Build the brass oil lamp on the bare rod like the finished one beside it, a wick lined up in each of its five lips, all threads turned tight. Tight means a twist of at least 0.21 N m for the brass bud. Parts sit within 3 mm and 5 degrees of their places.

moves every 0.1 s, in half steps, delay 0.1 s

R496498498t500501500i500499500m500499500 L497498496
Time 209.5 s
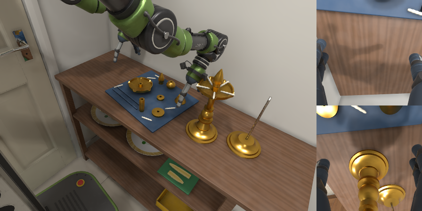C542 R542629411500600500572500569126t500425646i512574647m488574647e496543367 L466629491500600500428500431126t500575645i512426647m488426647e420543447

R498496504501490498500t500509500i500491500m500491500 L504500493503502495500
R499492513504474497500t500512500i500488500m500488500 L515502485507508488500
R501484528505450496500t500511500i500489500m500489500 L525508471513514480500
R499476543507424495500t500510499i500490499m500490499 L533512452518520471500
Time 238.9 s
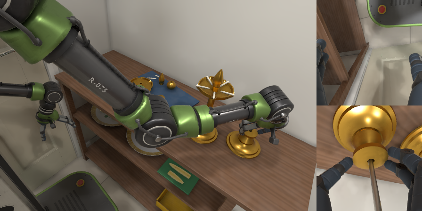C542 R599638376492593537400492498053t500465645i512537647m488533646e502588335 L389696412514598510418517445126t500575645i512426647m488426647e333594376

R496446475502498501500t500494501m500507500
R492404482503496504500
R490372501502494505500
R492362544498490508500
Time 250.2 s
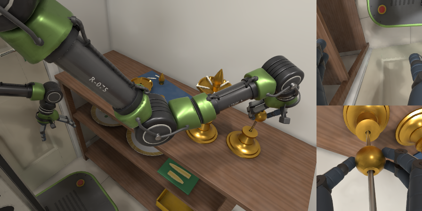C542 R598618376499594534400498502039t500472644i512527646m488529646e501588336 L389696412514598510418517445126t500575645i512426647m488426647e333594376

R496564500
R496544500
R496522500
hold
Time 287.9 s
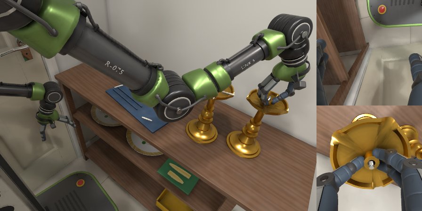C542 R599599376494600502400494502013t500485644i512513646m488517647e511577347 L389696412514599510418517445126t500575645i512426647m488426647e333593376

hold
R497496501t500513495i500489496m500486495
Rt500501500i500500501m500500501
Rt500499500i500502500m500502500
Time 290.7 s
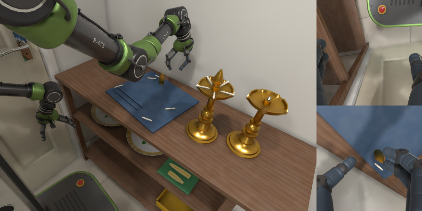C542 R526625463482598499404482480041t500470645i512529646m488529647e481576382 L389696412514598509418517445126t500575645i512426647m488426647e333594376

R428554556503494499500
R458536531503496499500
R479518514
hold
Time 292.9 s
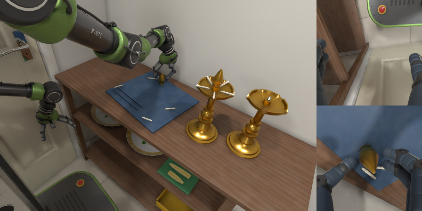C542 R514647472482598499405482476041t500470645i512529646m488529647e476570390 L389696412515598509418517445126t500575645i512426647m488426647e333594376

hold
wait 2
Rt500504500i500497500m500496500
Rt500505500i500496500m500495500
Rt500505500i500496500m500495500
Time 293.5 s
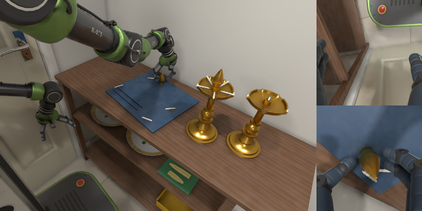C542 R514649472482598500405483476040t500471645i512529646m488528647e476569391 L389696412515598509418517445126t500575645i512426647m488426647e333594376

Rt500505500i500496500m500495500
R499500497500498500500t500505500i500496500m500495500
Rt500505500i500496500m500495500
Rt500499500i500496500m500499500
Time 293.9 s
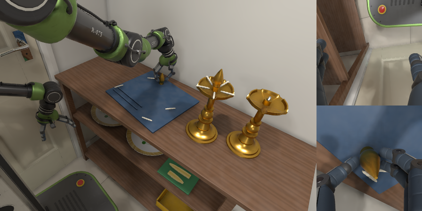C542 R514649472482598499405483476029t500477646i512524646m488522647e476569391 L389696412515598509418517445126t500575645i512426647m488426647e333594376

R499498497i500499501
Rt500505499i500498500m500496499
R501498498t500511497i500496499m500493498
Rt500513496i500493497m500490497
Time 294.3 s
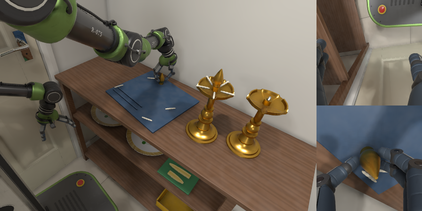C542 R514649472482598499405483475027t500478646i512522647m488522647e476569391 L389696412515598509418517445126t500575645i512426647m488426647e333594376

R501496498i500492497
R499482497m500489497
R503466495i500492498
R518456476
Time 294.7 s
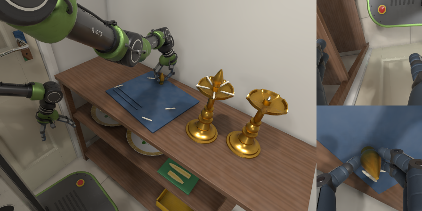C542 R515648473482598499405483475025t500479645i512522646m488521647e476569391 L389696412515598509418517445126t500575645i512426647m488426647e333594376

R539456450
R564466421500502500500
R582478401500504500500
R592490391500506500500
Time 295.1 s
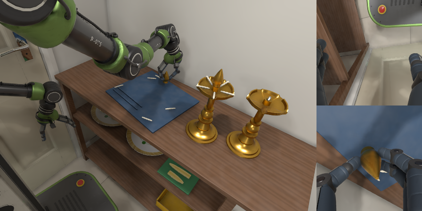C542 R522642465482598500405483476025t500479645i512521646m488521647e477576384 L389696412515598509418517445126t500575645i512426647m488426647e333593376

R593498389
R580500405499504502500
R562500425
R536498456500502500500
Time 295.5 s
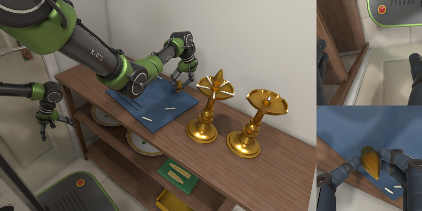C542 R537642448482598500404482478025t500479645i512521646m488521647e481583373 L389696412514598509418517445126t500575645i512426647m488426647e333594376

hold
R504496493
hold
hold
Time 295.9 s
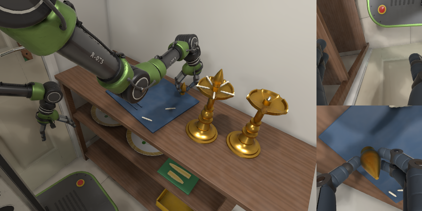C542 R540642444482598500404482479025t500479645i512521646m488521647e483585369 L389696412514598509418517445126t500575645i512426647m488426647e333594376

hold
R498490499e501490503 L498492499e500494500
R498480499e501480503 L498482499e500482500
R498464499e501464503 L498466499e500466500
R499450497e502452501 L498452499e499454502
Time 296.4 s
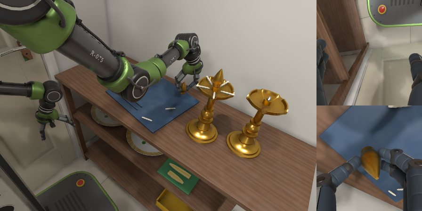C542 R540640444482598500404482479025t500479645i512521646m488521647e483584370 L389694412514598509418517445126t500575645i512426647m488426647e333593376

R499436497e502444501 L499440497e497446501
R499432497e502442501 L499434497e496442500
R498432499e501442503 L501434498e498442499
R498436499e501442503 L500438500e500444500
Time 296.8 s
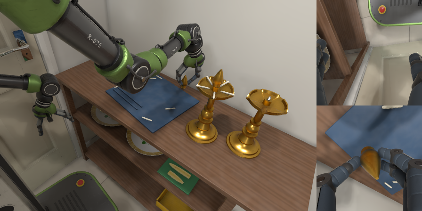C542 R540631444482598500404482479025t500479645i512521646m488521647e483576369 L389685412514598510418517445126t500575645i512426647m488426647e333584376

R498440499e501442503 L498444499e500446500
R499442497e502444501 L498446499e500446500
R499442497e502444501 L498446499e500446500
R499442497e502444501 L498446499e500446500
